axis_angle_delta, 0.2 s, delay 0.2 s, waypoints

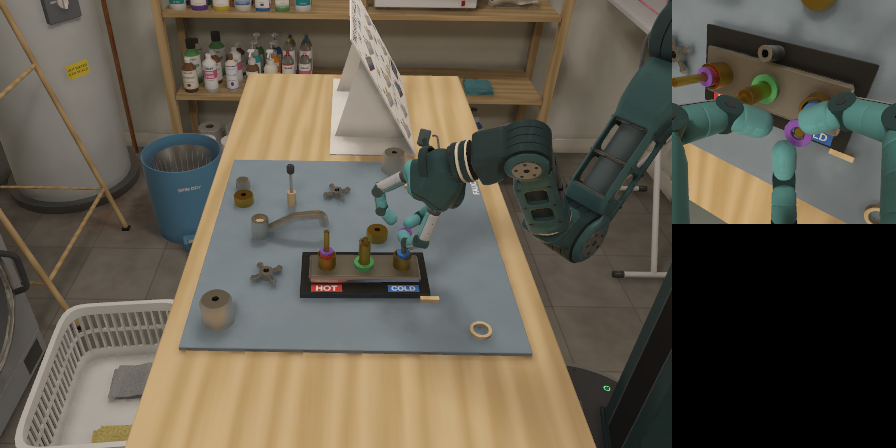R 476 244 106, 43 -4 -90, -90 9 -44, 21, tips 0 -18 135, 18 10 136, -16 9 137. Base. Camera 390 1001 680, 19 -78 -60, -97 -25 1

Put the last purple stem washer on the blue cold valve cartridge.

position: 0.0 0.0 -3.2; gripper: 0.7; thumb: 0.0 0.0 0.0; index: -0.4 -0.2 -0.2; middle: 0.4 -0.3 -0.3
